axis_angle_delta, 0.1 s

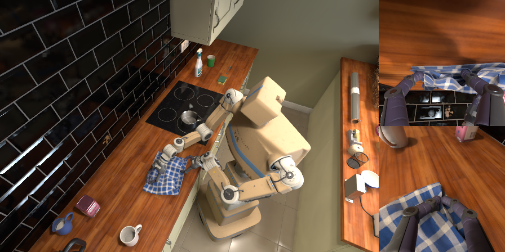R 639 -91 945, 70 31 -64, 41 -91 0, 0, tips 0 -9 147, 0 7 148. L 396 -137 926, 56 -41 -72, 58 82 -2, 72, tips 0 45 146, 0 -43 147. Camera 625 515 2165, -24 -60 -77, -94 34 3

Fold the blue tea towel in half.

right position: 0.3 0.2 0.0; thumb: 0.0 1.0 -0.4; index: 0.0 -1.5 -0.7
left position: 0.0 0.0 -0.1; rotation: -0.34 0.89 0.30 0.2; gripper: 7.5; thumb: 0.0 0.2 0.0; index: 0.0 -0.1 0.1
